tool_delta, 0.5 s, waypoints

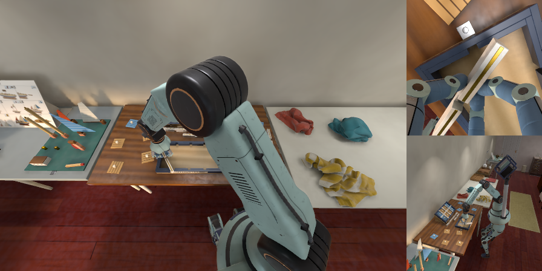R -202 638 332, -3 100 1, 85 2 53, 7, tips 0 -17 145, 6 7 142, -5 7 142. Base. Camera 713, 0 82 58, 100 0 0

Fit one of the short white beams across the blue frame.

R506545500500501541501t500522488i483486485m518486485 B500500500
